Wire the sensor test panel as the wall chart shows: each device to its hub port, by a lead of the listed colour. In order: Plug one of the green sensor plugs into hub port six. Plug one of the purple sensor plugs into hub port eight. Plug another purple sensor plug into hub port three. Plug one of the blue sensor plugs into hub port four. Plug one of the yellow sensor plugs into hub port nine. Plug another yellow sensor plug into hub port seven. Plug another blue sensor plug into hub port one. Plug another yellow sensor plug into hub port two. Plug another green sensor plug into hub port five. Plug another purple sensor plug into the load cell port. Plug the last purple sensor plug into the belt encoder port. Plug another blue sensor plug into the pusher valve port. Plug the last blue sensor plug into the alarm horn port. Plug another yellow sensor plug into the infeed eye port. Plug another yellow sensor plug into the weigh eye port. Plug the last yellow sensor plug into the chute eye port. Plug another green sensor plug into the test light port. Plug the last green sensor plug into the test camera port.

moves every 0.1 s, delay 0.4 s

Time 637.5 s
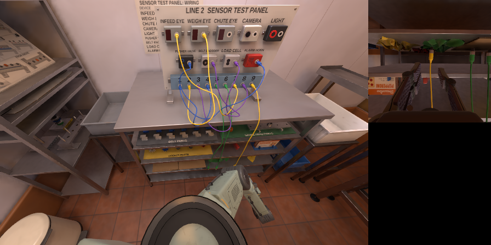C545 R604718344492528596400500491038e556631305 E510545

R495510524499500503500
R497508522
R498506520
R498505515
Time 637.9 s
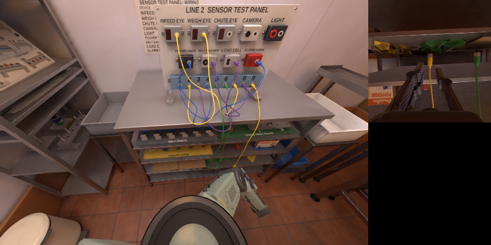C545 R602722352489528595401494491028e553635304 E510545

R499503509
R500502504e496504499
R500501502e494504499
hold
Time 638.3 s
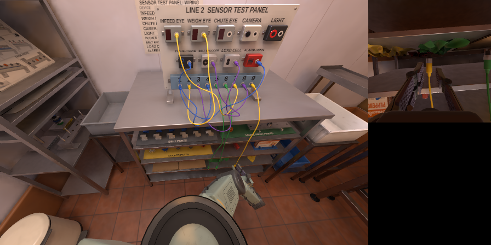C545 R601726361489528595401492491028e552638302 E510545

hold
hold
R500501502
R500501504499501500472
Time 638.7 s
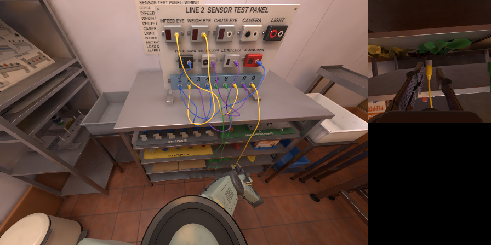C545 R601726363489528595401492491028e550639301 E510545

hold
hold
hold
hold
hold
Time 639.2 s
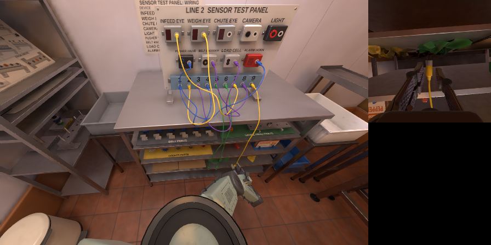C545 R601727363489529595401492491028e550639302 E510545

hold
hold
hold
hold
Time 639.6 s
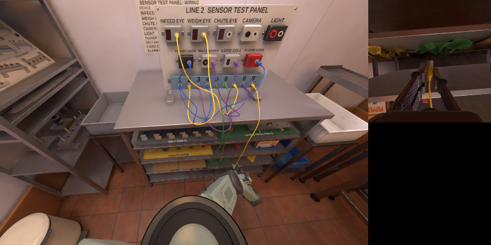C545 R601727364490529595401492492013e550639302 E510545

R499496493498499494500
R498491485496498487500
R496482478493496479500
R493474473491494473500
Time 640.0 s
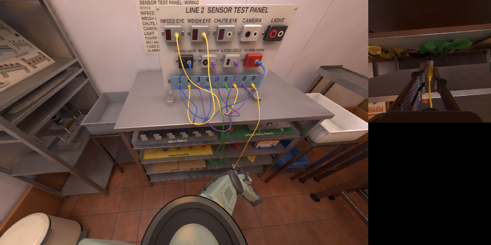C545 R601727364490529595401492492013e550639302 E510545

R490465472490492470500
R487460474489491468500
R486453478488490468500e447485527
R485448481487489469500e444485522
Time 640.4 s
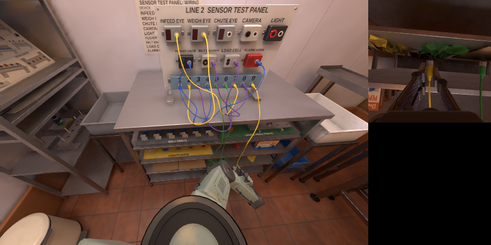C545 R600722356494538592401512488013e543635311 E510545

R483444484487488470500e443488515
R482442487486488471500e441490509
R483440490486488474500
R483438492486488475500
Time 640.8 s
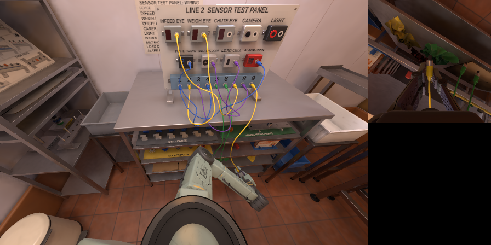C545 R594704346504555584418550471013e522629325 E510545

R482438494486487477500
R483438496487488479500
R484439497487488481500
R484438498487488481500e476503489
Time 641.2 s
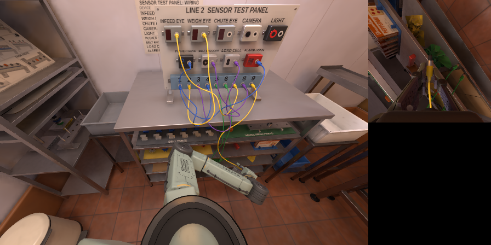C545 R586677340517568571453569445013e493624329 E510545

R484437499487488482500e483504491
R485437500487489484500e491503495
R485438501487489485500e494485506
R486439501487489486500e487458519
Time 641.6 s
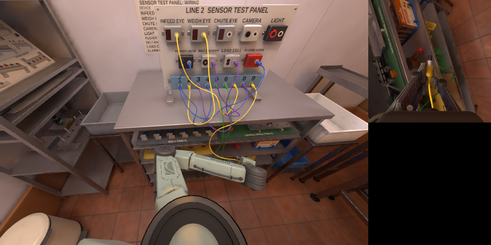C545 R579652338526575561484566426013e478625325 E510545

R486437501487488486500e480438523
R487437501487489487500e475429518
R487437502487489487500e473428509
R487435503487488488500e480444505
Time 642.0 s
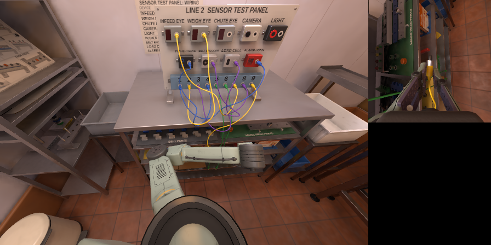C545 R574630338533578552506554416013e475624324 E510545

R488436503487488488500e484453500
R490438504487489489500e487457498
R490437505487488489500e493463499
R489435505487487489500
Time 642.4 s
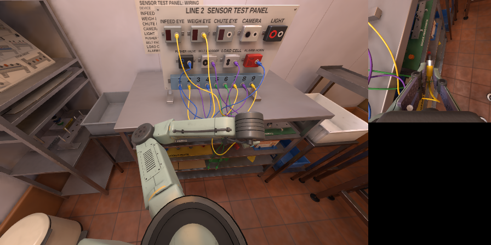C545 R568604339540580544529535411013e466597332 E510545

R490436506487487490500e493460495
R491436507487487490500e492453491
R490435508487486490500e496458492
R491437510487485490500e503466495
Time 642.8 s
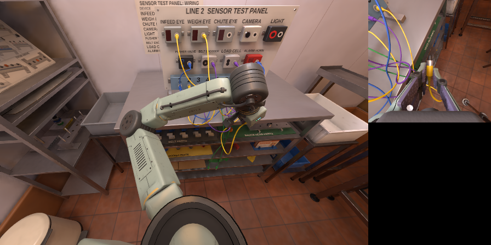C545 R564578340545581537548512413013e461579332 E510545

R492439514486484490500e508466496
R493440516486483490500e510465495
R493440522485481490500e511465494
R493444528484478489500e512466493
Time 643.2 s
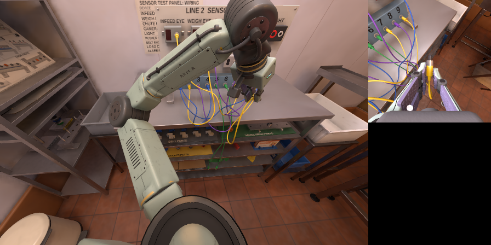C545 R559552343550581531564489424013e460563329 E510545

R493456538483477489500e512474495
R493469547484476488500e512482498
R493487557485476489500e511493502
R494503561487478490500e508503505
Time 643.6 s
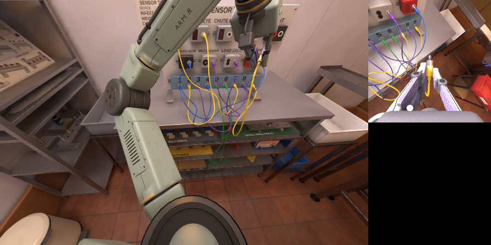C545 R556524353554580526579462452013e465544326 E510545

R494514560489482491500e507509508
R494519556492486492500e506512509
R496517544495490495500e506510507
R498512529498495497500
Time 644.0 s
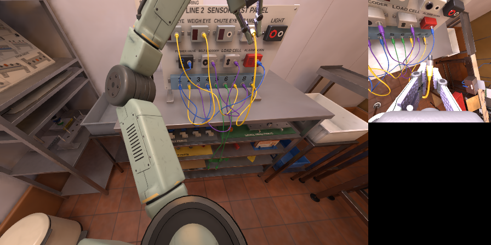C545 R553517374558577526581443488013e470540327 E510545

R499506516
R499504509500499500500
R500502504500499500500
hold
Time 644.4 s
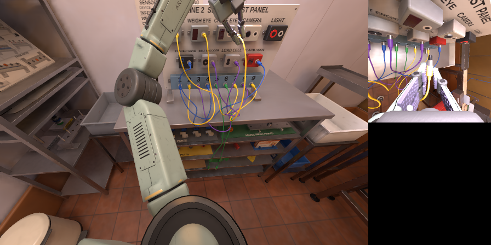C545 R551522390560575527577436505013e472543329 E510545

hold
hold
hold
hold
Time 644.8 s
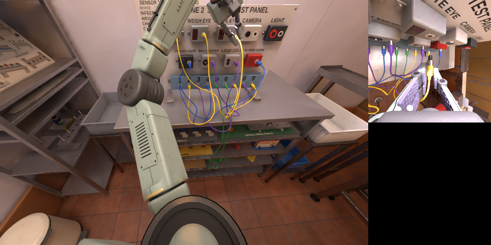C545 R551524394560575528576436506013e473544330 E510545

R499500506
R498500512
R498500518
R498500522
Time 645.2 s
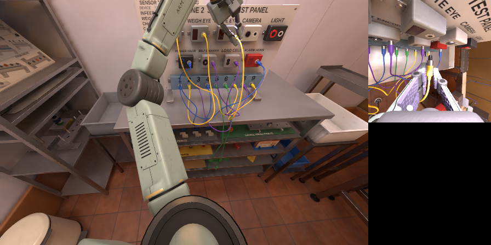C545 R551524394560574529576436506013e473544330 E510545

R499500519
R499500514
R499500509
R499500506
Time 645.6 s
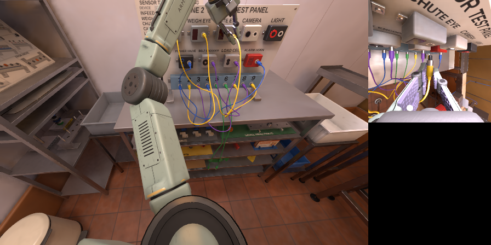C545 R550524401560575528576436506013e478543331 E510545

hold
hold
hold
R500500505
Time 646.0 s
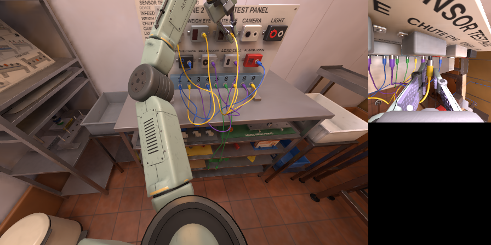C545 R550524405560575528576436506013e481542332 E510545

R500500508
R500500510
R500500512
hold
hold
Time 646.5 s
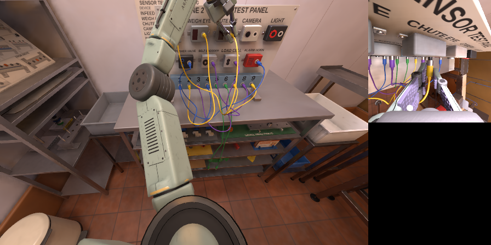C545 R550524405560575528577436506013e481541332 E510545

hold
R500500503
R500501498
hold
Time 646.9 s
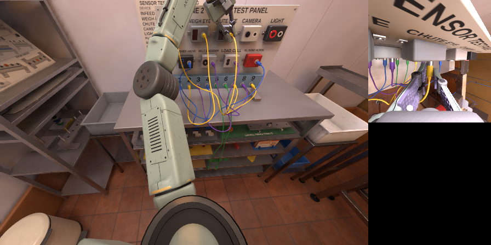C545 R550523407560575527577436507013e484540332 E510545

R500500498
R500500498499500500500
hold
hold
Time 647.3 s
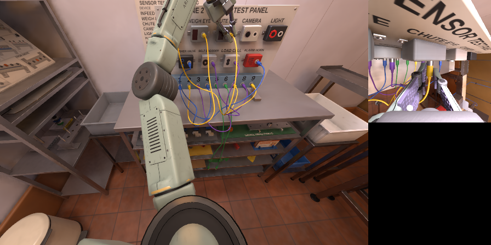C545 R550524407560575528577436507013e483541332 E510545

R500500499
R500500500499500500516
hold
hold
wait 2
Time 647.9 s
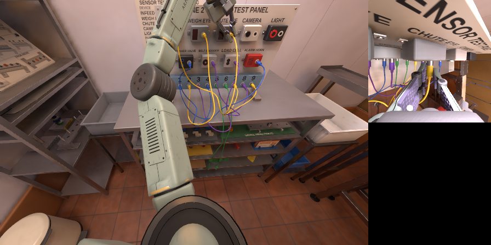C545 R550524407560574529576436506013e482541332 E510545

hold
R499498499
R494492493e493494495
R488484484
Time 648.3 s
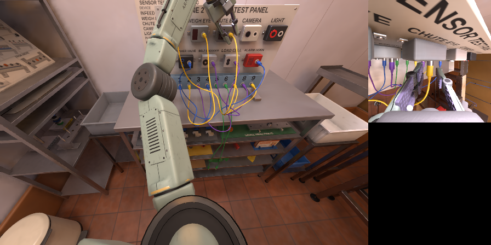C545 R550524407560575528576436507029e482541332 E510545

R484479473
R485480468
R491488478
R497496491
hold
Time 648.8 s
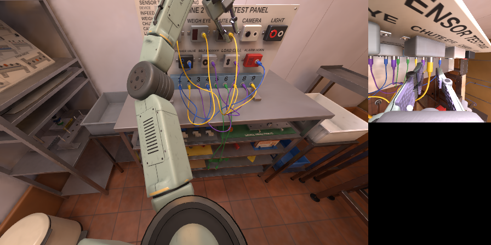C545 R548521404560575528576436507029e480539330 E510545

hold
R497502490502504503511
R494504477504508505500
R490507460506513508500e476507492
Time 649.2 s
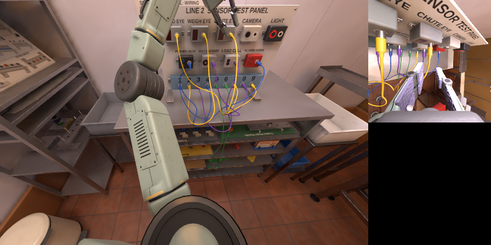C545 R543515395560574529576436507029e474538328 E510545

R487511448508518511500e472508490
R486516443509521513500e473512491
R487521441509524514500e470508485
R489527444509526514500e468503480
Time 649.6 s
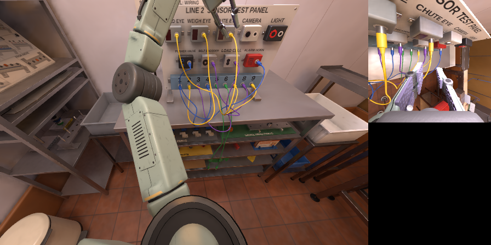C545 R542516390559576527579438501034e472539327 E510545

R490531449508527513500e469503479
R493537454508528512500e471507480
R495543459509529511500e472510480
R497549465509529510500e476516485
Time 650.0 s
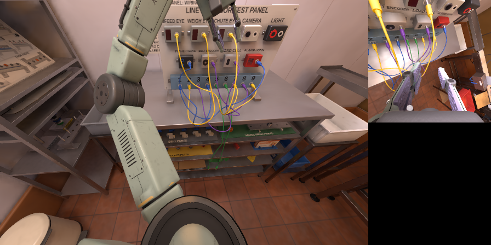C545 R537523365552583522584457467040e456543320 E510545

R498553471509529509500e479520488
R499556478509527508500e482522490
R500559483509526508500e486531497
R501561488509525508500e492537504
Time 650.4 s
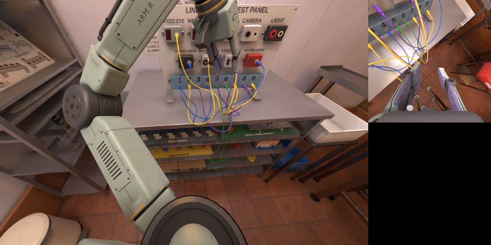C545 R534537349545588516572475436040e447546314 E510545

R502561493509523507500e496540506
R503562496510522506500e495542503
R503561497510521506500e496541501
R504561499510520507500
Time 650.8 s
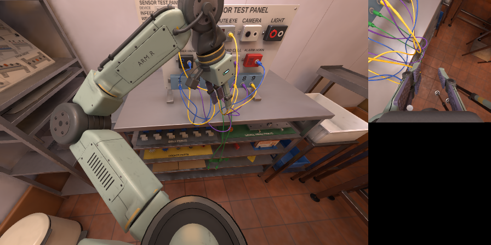C545 R534563338539591512540495408040e438560311 E510545

R504562501510519507500
R505561503511518506500e498536495
R505560504512517506500e497530492
R505561505512517507500
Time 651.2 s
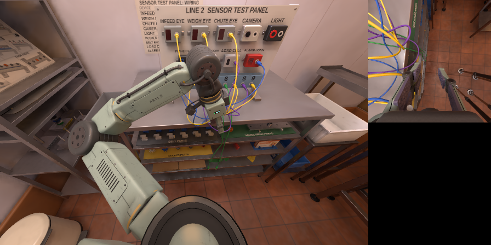C545 R535586337535593513513509401040e437574311 E510545

R505560505512516508500
R506561506513516509500
R506559506514515509500e503516497
R507561507514515509500e505514499
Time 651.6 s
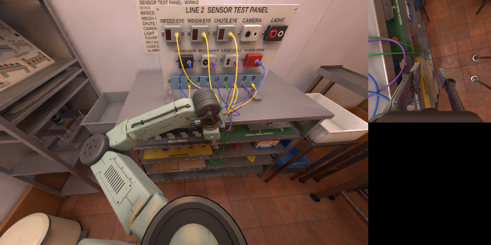C545 R537612338530593519485524404040e436589310 E510545

R507560507515515510500e508521500
R509560506516515511500e513521505
R510561506516514512500e517517511
R511560506517513514500e523515518
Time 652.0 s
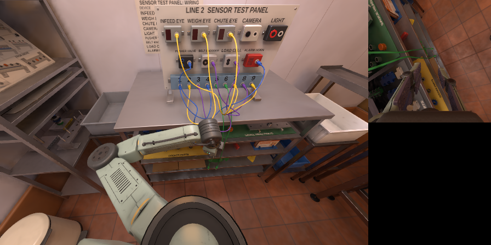C545 R540637340525592529460537416040e437599308 E510545

R512560505518513515500e531519521
R514558504519513516500
R516559503521512518500
R519557502523511520500
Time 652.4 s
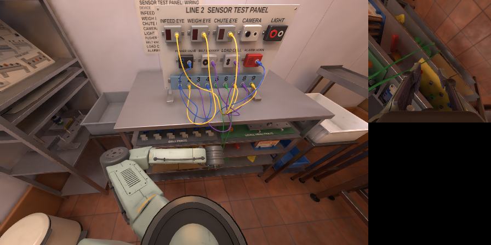C545 R544662342519588544437545436040e442607310 E510545

R521554500523510522500
R523548498523508522500
R524543496524507522500
R525536494524505522500
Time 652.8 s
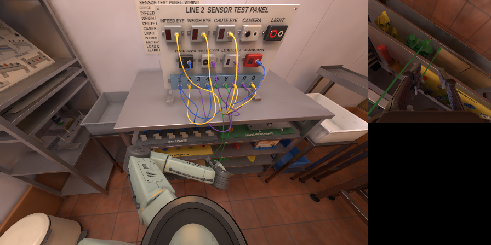C545 R551690344508574566415540466040e464620322 E510545

R523528493521503520500
R518519494516501515500
R511511496511500510500e525520480
R506505498506500505500e508514484
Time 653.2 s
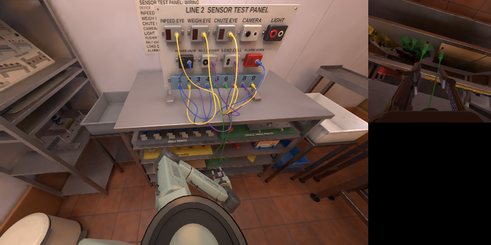C545 R560709342498550587403518487040e494636321 E510545

R503502499503500502500e500509489
R502501501e497506493
Re495505495
R500500501500500501500
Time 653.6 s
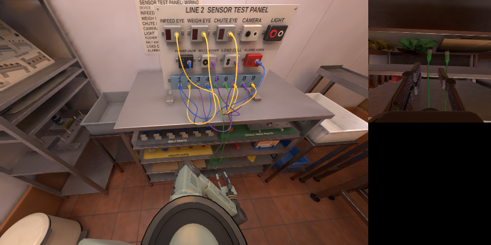C545 R567716340492531595400502491040e507643315 E510545

hold
hold
hold
R499503505500500501488e497502498
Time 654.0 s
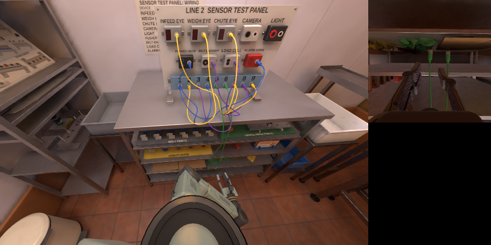C545 R568717339491528596400500491040e506647311 E510545

R499506511500500502500e495503496
R498511519499500504500e494504495
R497514526499501505500e498502497
R497513528499501505500
R497511526499501503500
